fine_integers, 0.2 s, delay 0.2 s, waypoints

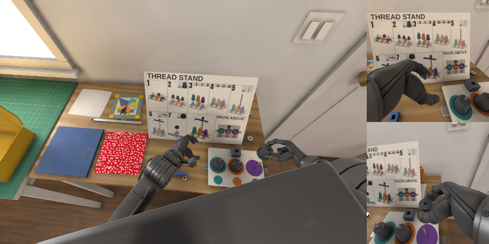R 248 -362 139, 36 61 -70, 84 -54 -4, 26, tips 13 22 104, 20 59 105, 5 61 105, -8 35 47, -18 35 42. L 326 -120 121, -7 -63 -77, -99 11 0, 48, tips 13 -9 105, 20 -70 106, 5 -70 105, -8 -34 56, -18 -33 50. Base. Head -15 59. Camera 115 -18 704, 50 -13 -86, -25 -97 0
24770,-36250,13871,-22709,-12274,-9189,2615,1315,2163,10380,1984,5940,10512,532,6137,10462,-803,3542,4739,-1813,3502,4247,32626,-12007,12119,17058,-19082,6091,4842,1267,-880,10465,2018,-6969,10574,531,-6995,10479,-814,-3359,5564,-1807,-3280,4991,0,0,0,-2559,10332

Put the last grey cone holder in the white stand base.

22478,-34890,12884,-22779,-12878,-9134,1190,1448,4512,9544,1856,4850,10256,498,4898,10039,-813,3512,4777,-1771,3458,4274,32692,-12049,12118,17067,-19076,6080,4954,1289,-806,10480,2051,-7046,10549,532,-7002,10475,-817,-3351,5565,-1768,-3285,4917,0,0,0,-2559,10332
